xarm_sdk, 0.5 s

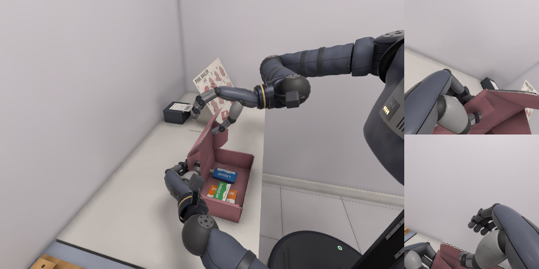R 532 49 288, 61 32 -73, 77 -5 63, 48, tips 15 15 124, 21 78 125, 4 78 125, -12 79 121, -27 81 109. L 578 71 162, -6 -99 -14, -100 6 0, 2, tips 14 -27 123, 20 -44 123, 4 -44 124, -13 -45 120, -28 -49 108. Base. Camera 413 461 543, 25 -79 -56, -96 -28 -4
right.set_servo_cartesian([531.7, 49.3, 288.4, 139.0, -15.9, 99.9])
right.set_gripper_position(423)
right.move_thumb(14.7, 15.5, 124.2)
right.move_index(20.7, 78.4, 125.1)
right.move_middle(4.1, 78.0, 125.5)
right.move_ring(-12.1, 78.6, 121.2)
right.move_little(-27.2, 80.9, 109.3)
left.set_servo_cartesian([578.1, 71.0, 161.5, -178.9, -82.2, -94.6])
left.set_gripper_position(21)
left.move_thumb(14.4, -27.1, 123.1)
left.move_index(19.6, -44.3, 123.5)
left.move_middle(4.2, -44.4, 123.8)
left.move_ring(-12.6, -45.2, 120.4)
left.move_little(-27.6, -48.6, 108.4)
base.move(0.0, 0.0, 0.0)

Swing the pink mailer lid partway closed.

right.set_servo_cartesian([575.7, 46.2, 295.9, 160.6, -21.9, 94.0])
right.set_gripper_position(426)
right.move_thumb(14.9, 15.4, 124.0)
right.move_middle(4.1, 78.2, 125.5)
right.move_little(-27.4, 80.7, 109.1)
left.set_servo_cartesian([578.4, 71.1, 161.3, -180.2, -82.1, -93.3])
left.set_gripper_position(0)
left.move_thumb(16.2, -53.8, 113.3)
left.move_index(19.7, -35.5, 119.5)
left.move_middle(6.1, -30.3, 113.8)
left.move_ring(-11.5, -41.5, 118.4)
